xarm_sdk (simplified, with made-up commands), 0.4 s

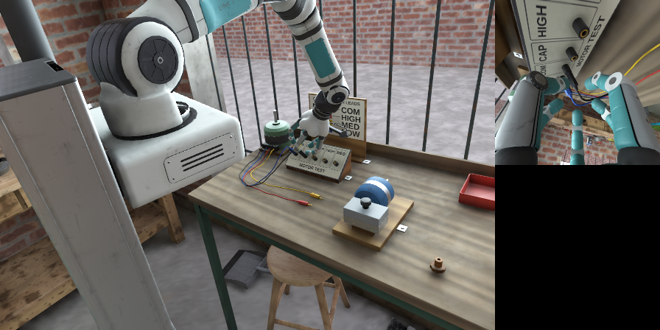R 612 278 119, -11 52 -85, -93 25 28, 47, tips 0 -32 146, 30 -10 146, 18 26 147, -19 26 146, -30 -10 146. Base. Camera -92 -560 663, 43 77 -48, 82 -56 -15
arm.set_servo_cartesian([612.0, 277.7, 119.4, 161.8, 27.2, -113.7])
arm.set_gripper_position(255)
arm.move_thumb(0.0, -31.6, 146.3)
arm.move_index(29.9, -10.1, 146.3)
arm.move_middle(18.4, 25.7, 146.6)
arm.move_ring(-18.8, 25.9, 146.5)
arm.move_little(-29.9, -9.7, 146.4)
base.move(0.0, 0.0, 0.0)

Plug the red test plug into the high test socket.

arm.set_servo_cartesian([574.2, 240.3, 134.1, 169.4, 24.3, -129.5])
arm.set_gripper_position(257)
arm.move_thumb(0.0, -31.8, 146.3)
arm.move_index(29.5, -10.0, 147.1)
arm.move_middle(18.6, 26.1, 146.7)
arm.move_ring(-18.9, 25.7, 146.2)
arm.move_little(-29.6, -9.1, 147.1)
